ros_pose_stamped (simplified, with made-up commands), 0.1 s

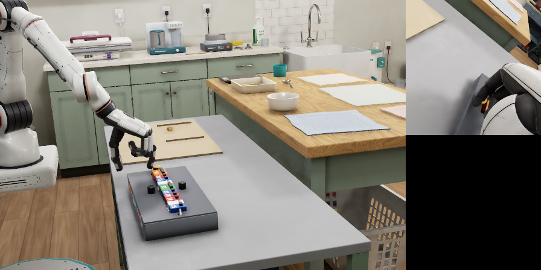R 450 -331 82, -5 0 -100, 100 2 -5, 49, tips 21 18 176, 21 115 178, 9 62 105, -14 57 94, -30 56 85. Base. Camera 339 -1883 605, 20 94 -27, 97 -23 -5
pose: {position: {x: 0.4504, y: -0.3312, z: 0.0820}, orientation: {x: -0.700, y: -0.714, z: 0.016, w: 0.016}}
gripper: {position: 0.0485}
thumb: {thumb_x: 0.0214, thumb_y: 0.0184, thumb_z: 0.1763}
index: {index_x: 0.0213, index_y: 0.1149, index_z: 0.1783}
middle: {middle_x: 0.0090, middle_y: 0.0616, middle_z: 0.1052}
ring: {ring_x: -0.0138, ring_y: 0.0572, ring_z: 0.0940}
little: {little_x: -0.0300, little_y: 0.0558, little_z: 0.0849}
base: {forward: 0.0000, left: 0.0000, turn_left: 0.000}

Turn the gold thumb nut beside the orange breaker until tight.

pose: {position: {x: 0.4584, y: -0.3305, z: 0.0813}, orientation: {x: -0.700, y: -0.714, z: 0.019, w: 0.020}}
thumb: {thumb_x: 0.0214, thumb_y: 0.0185, thumb_z: 0.1763}
index: {index_x: 0.0214, index_y: 0.1147, index_z: 0.1783}
middle: {middle_x: 0.0091, middle_y: 0.0616, middle_z: 0.1053}
ring: {ring_x: -0.0138, ring_y: 0.0571, ring_z: 0.0933}
little: {little_x: -0.0305, little_y: 0.0557, little_z: 0.0843}
base: {forward: 0.0001, left: 0.0000, turn_left: 0.000}
